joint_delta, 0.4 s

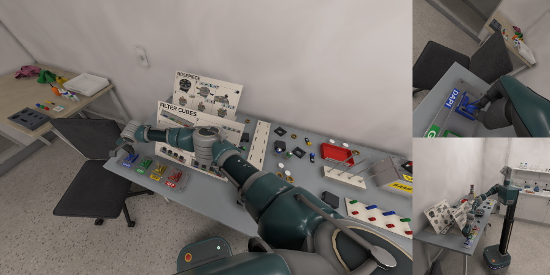R joints 67 -10 -88 47 61 -42 12, 605 259 70, 1 1 -100, 64 77 1, 0, tips 16 38 124, 17 52 126, 7 45 63, -10 43 56, -22 42 51. Torso joints 824. Base. Head -14 51. Camera 129 -19 679, 61 -15 -78, -24 -97 0

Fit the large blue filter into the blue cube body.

R491492499481500510490500t502510497i500496499m500500500r500500500l501499501 B500500500
